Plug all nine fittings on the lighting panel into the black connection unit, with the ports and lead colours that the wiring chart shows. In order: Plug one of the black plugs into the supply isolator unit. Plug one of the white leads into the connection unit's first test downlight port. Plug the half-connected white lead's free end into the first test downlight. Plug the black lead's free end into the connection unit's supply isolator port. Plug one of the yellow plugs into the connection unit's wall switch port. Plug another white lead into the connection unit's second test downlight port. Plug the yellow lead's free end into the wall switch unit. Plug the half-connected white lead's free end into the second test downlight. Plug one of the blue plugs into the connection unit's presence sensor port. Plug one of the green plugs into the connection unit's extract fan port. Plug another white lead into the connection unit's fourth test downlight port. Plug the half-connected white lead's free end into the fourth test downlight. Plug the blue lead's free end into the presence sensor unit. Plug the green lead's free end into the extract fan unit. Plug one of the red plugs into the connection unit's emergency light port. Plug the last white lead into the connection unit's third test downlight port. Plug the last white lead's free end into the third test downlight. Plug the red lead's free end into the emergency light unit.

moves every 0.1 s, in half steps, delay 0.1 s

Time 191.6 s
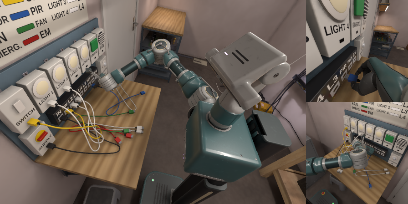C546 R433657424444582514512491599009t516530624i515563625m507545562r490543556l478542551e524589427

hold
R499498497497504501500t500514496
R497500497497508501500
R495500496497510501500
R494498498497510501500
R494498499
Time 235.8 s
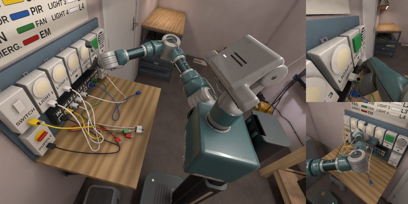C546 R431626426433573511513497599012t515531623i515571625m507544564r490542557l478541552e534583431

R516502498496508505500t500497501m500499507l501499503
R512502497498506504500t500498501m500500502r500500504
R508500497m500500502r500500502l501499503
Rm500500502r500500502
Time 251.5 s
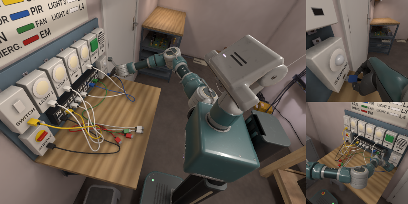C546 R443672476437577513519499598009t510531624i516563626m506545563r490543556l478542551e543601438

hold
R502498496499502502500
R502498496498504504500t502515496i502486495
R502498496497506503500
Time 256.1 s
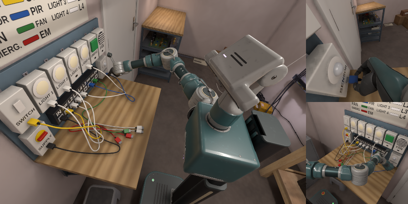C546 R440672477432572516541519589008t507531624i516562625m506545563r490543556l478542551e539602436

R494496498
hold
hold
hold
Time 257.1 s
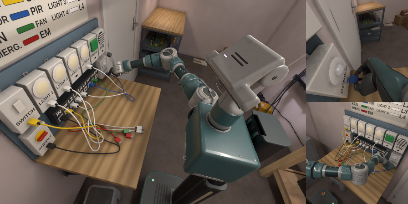C546 R439671477432572516541519589006t505533623i516562625m506545563r490543556l478542551e537602435

R482496486t511535484r500501499
R479494482m500500499
R474494480
R470494478
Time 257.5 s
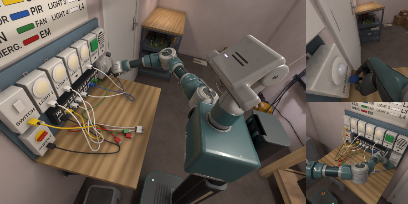C546 R438671477433572517542519589005t504535622i516563625m506545563r490543556l478542551e535602435

R471494476t513532486
R471496476
R472496479t515529487i507460481
R476498481499494502500
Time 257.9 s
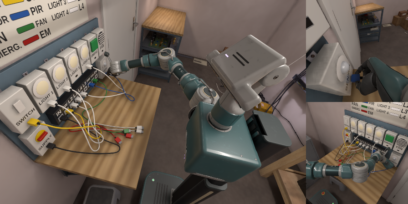C546 R437670476433572518543518588002t504539621i515568626m506545562r490543556l478542551e533602434

R483500488
R490502498
R496504505
R501504507
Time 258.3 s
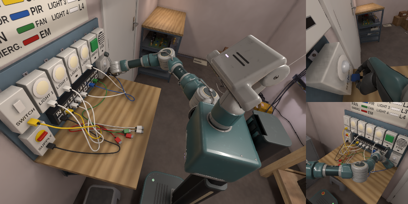C546 R437671476433572517542518589002t504540621i515568626m506545562r490543556l478542551e534602434

R499502506
hold
hold
Rt515529486i506462481
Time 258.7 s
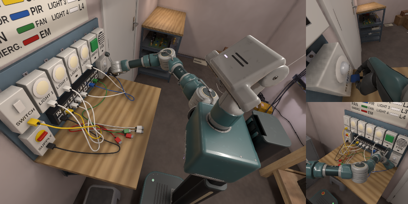C546 R437671477433572516541519589003t504538621i516566626m506545562r490543556l478542551e535603435

Rt512523491i504470488
R497498497t504508498i501490498
R500498496500500500500t500501500i499501500
Rt500499500i499502500
Rt501499500i500502500
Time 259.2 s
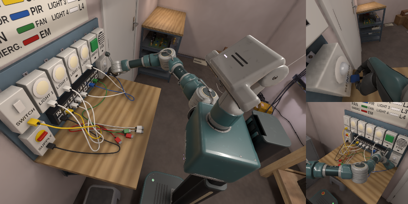C546 R437671477433572516541519589005t503536622i516567626m506545562r490543556l478542551e535602435

Rt501498500i500502500
Rt501497500i500503500
hold
Rt501498500i500501500m500500501r500500501
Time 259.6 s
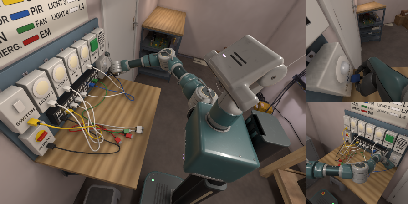C546 R437671477433572516541519589009t503534622i516570626m506545562r490543556l478542551e535602435

Rt506495501i500497499m500499505r500500503l500500503
Rt508495502m500498507r500498505l501498505
Rt508495502i499497499m500498508r500497507l501497504
R503498497t506497502m500500506r500498505l501498504
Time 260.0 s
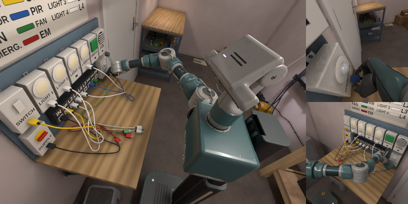C546 R437671477433572516541519589013t511528623i516568625m506543569r490541561l479540555e536602435

R505498498503498499500m500500502r500500503l500499504
R508498497504494500500m500500502r500500502l500500503
R509500495505492498500t501500500m500500502r500500502
R511500496507492499500
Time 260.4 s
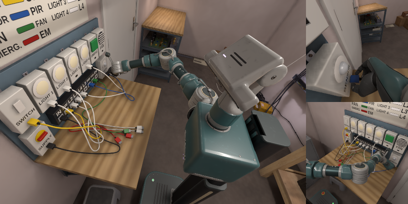C546 R438671477433572515538517591014t514526624i515568625m506543573r490541565l478539559e537602435

R510498498507490499500
R511498496507490499500m500501501
R511500496507490499500
R511500496509492500500
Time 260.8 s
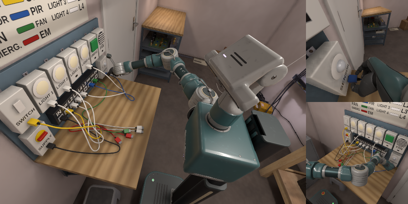C546 R440672477432572514532512594015t514526624i515568625m507543574r490541565l478539559e540602437

R512500498509492500500
R511500496507490499500
R511500496507490499500
R511500496509490500500
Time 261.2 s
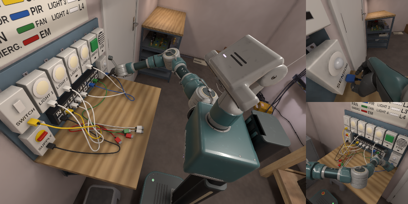C546 R442672476432572514526506596015t514526624i515568625m507544574r490541565l478539559e543603438

R511500496509492500500e508498501
R510500498506492501500e506496501
R507498499504494500500
R508500497504496500500
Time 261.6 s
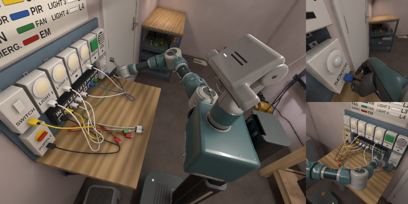C546 R443672476432572513520501598015t514526624i515568625m507544574r490541565l478539559e545602438

hold
R503498497
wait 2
Rt500505500i500496500
hold
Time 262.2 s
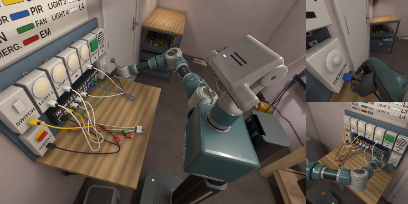C546 R444672476431572514520500598014t515527624i515567625m507544574r490541565l478539559e546602438

Ri500496500
Rt500504500i500496500
Rt500504500i500496500
Ri500495500
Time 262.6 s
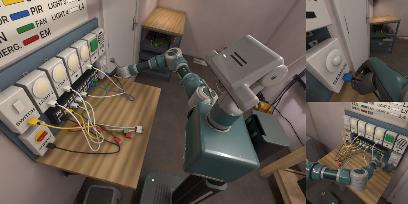C546 R444672476431572514520500598005t515533624i515562625m507544574r490541565l478539559e546602438

Rt500504500i500495500
Rt500504500i500495500
Rt500504500i500495500
Rt500504500i500495500
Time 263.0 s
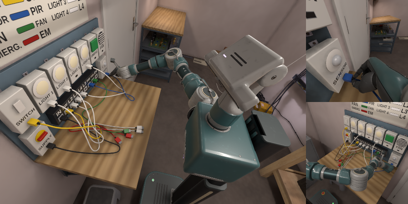C546 R444672476431572514520500598000t515537624i516557626m507544574r490541565l478539559e546602438

Rt501500500
Rt501508497i502491497m500500499
Rt502517494i503484493m500500497r500500497l501500497
R501498498t501511497i502490497
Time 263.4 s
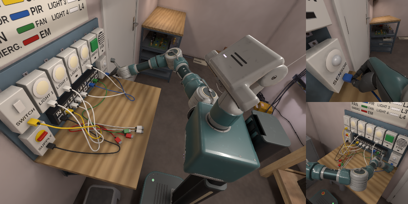C546 R444672476431572514520500598000t515538624i517554626m507544573r490541565l479539559e546602438

Rt500509498i501492498m500500497r500500497
Rm500500497r500500498l500501498
Rl500501499
Rt501510497
R502498496
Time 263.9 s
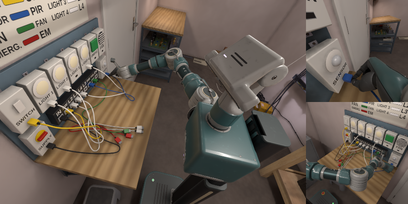C546 R444672476431572514520500598000t515538625i516554626m507544569r490541561l479540556e546602438

R501494494
R497492492
R492494492
R488496493
R483496493
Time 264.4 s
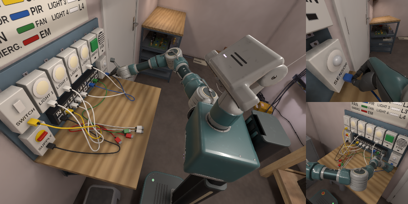C546 R443672476432572514520500598000t514538625i516554626m507544569r490541561l479540556e545602438

R480496491
R479496489499498502500
R477496488
R477498488
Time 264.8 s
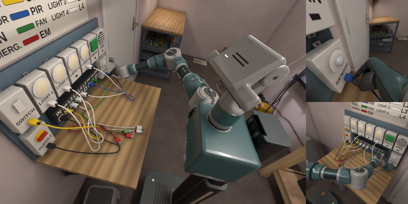C546 R442671476432572515521500598000t515541624i516555626m507544569r490541561l479540556e543602438

R479500489i502489496
R478502490
R482502492
R489502495
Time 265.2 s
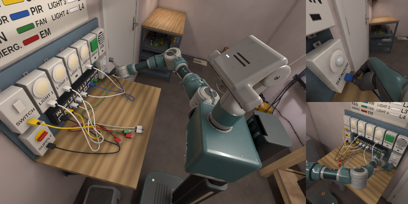C546 R442671476432572515521500598000t515543623i516556627m507544569r490541561l479540556e543602437

R496502498
R501502498
R503500497
hold
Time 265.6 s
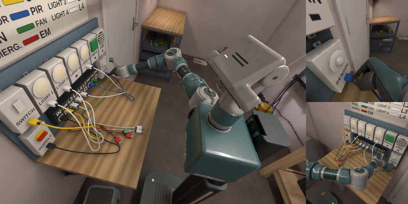C546 R442671476432572514520500598000t515542624i516556626m507544569r490541561l479540556e544602438

R500500496
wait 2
Rt500504499i501491497
R502496494t500495500i500501499m500500502r500500502l500500502
R514488493t500485501i499512500m500500504r500499503
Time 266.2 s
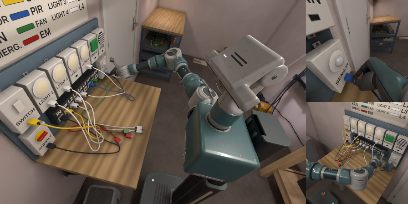C546 R442671476431571513519500598000t515542624i516554626m507544569r490541562l479540556e545602438

R531478489t500481501i499516500m500500505
R557462483500504500500i499515500m500500502r500500502l500500502
R580452476500508500500m500500502r500500502
R599446462498514499500i500502500
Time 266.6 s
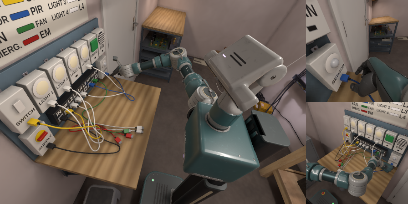C546 R453665473432571515522500598019t515523625i515570625m507544574r490540565l478540559e557601441

R609446449499520497500l500499501
R613444440499526497500
R612448433497532497500
R596454415494544498500l501500500
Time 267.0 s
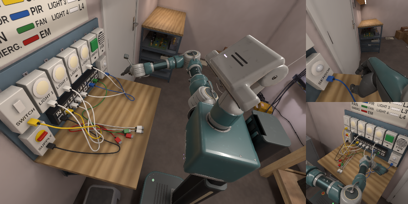C546 R476654462436573526539501592020t515522625i515571626m507544575r490540566l478539560e575603442

R576462396493556497500
R544474388493562497500e403460497
R519486391491564496500e371444490
R505490393491566496500e350406468
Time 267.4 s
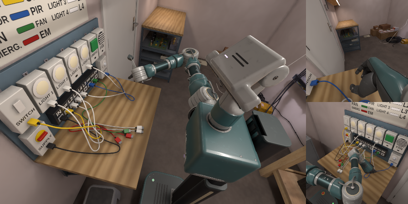C546 R487648441452575545572505569020t515522625i515571626m507544575r490540566l479539559e560597441

R506492387491572496500e346390444
R506486381492580499500e356406429
R506488370489586500500e378444430
R504490365488588502500e399476436
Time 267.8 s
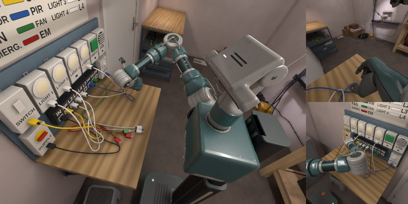C546 R489646418480579559597508522020t515522625i515571626m507544575r490540566l479539559e531579428

R503490362489588504500e419492445
R501492363491588507500e438500456
R498502368492588509500e452504464
R493516375494586508500
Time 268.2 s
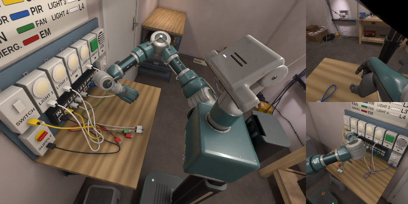C546 R490645391513582556592512462020t515522625i515571626m507544575r490540566l479539559e517578419

R485534389496578509500
R479552404496568509500
R474566419497558507500e471546487
R472574433498550506500
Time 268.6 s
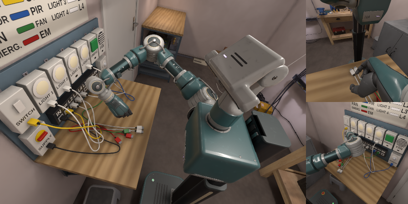C546 R487655371533584544563516424020t515522625i515571626m507544575r490540566l479539559e510583415

R471578442499546506500
R470574448501542507500
R477560457499532506500
R485542469500522504500
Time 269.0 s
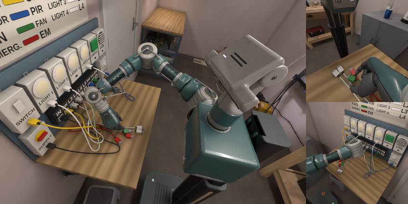C546 R481669361541585534539518410020t515522625i515571626m507544575r490540566l479539559e506592412

R492522483
R499508493499504502500
R502500496499502502500
hold
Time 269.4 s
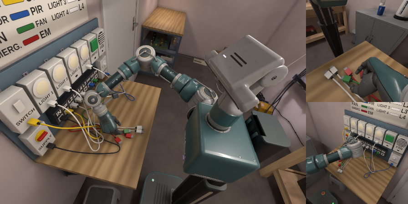C546 R480672359542585532534518408020t515522625i515571626m507544575r490540566l479539559e505593411

hold
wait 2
R511508500
R523518503502498501500
R530530506504498500500
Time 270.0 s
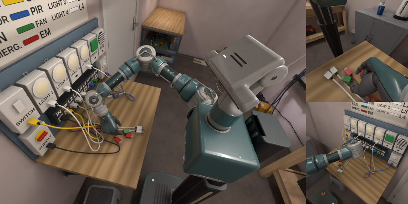C546 R482674359541585532534519408020t515522625i515571626m507544575r490540566l479539559e506594412

R527536507
R519536506502500501500
R511528505
R504514502
